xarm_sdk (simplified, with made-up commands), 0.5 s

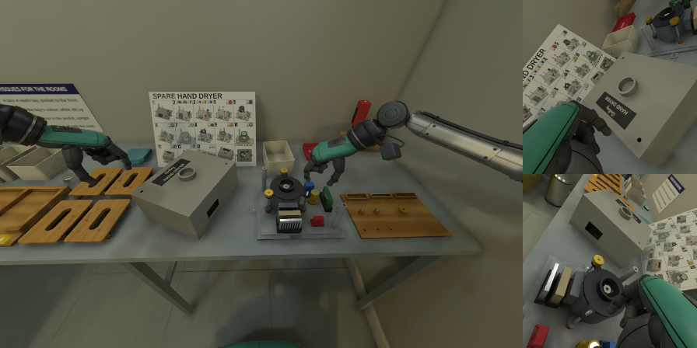R 499 -180 140, 0 1 -100, 29 96 1, 28, tips 15 17 124, 15 77 126, 6 43 74, -10 40 66, -22 39 60. L 484 361 193, 0 -1 -100, -72 70 -1, 39, tips 15 -9 124, 15 -84 126, 7 -43 74, -10 -40 66, -22 -39 60. Base. Camera 145 -3 480, 75 -3 -66, -3 -100 0
right.set_servo_cartesian([498.8, -180.3, 139.7, 179.6, 0.1, 163.1])
right.set_gripper_position(245)
right.move_thumb(14.9, 17.3, 124.5)
right.move_index(14.8, 76.7, 125.5)
right.move_middle(6.2, 43.3, 73.9)
right.move_ring(-10.0, 40.1, 65.7)
right.move_little(-21.6, 39.2, 59.7)
left.set_servo_cartesian([484.4, 361.3, 193.2, -179.7, -0.3, -134.1])
left.set_gripper_position(350)
left.move_thumb(15.1, -9.4, 124.5)
left.move_index(14.8, -84.4, 125.8)
left.move_middle(6.6, -43.4, 74.4)
left.move_ring(-9.8, -39.8, 66.1)
left.move_little(-21.5, -38.7, 60.1)
base.move(0.0, 0.0, 0.0)

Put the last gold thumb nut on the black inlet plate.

right.set_servo_cartesian([490.1, -318.1, 103.9, 180.0, -0.1, 177.9])
right.set_gripper_position(243)
right.move_thumb(15.0, 17.1, 124.5)
right.move_middle(6.1, 43.6, 73.5)
right.move_ring(-10.0, 40.2, 65.4)
right.move_little(-21.4, 39.3, 59.7)
left.set_servo_cartesian([484.5, 361.6, 193.2, -179.7, -0.3, -134.1])
left.move_thumb(15.2, -9.5, 124.5)
left.move_index(14.8, -84.3, 125.8)
left.move_middle(6.6, -43.4, 74.5)
left.move_ring(-9.9, -39.8, 66.0)
left.move_little(-21.3, -38.6, 60.1)
base.move(-0.1, 0.0, 0.0)
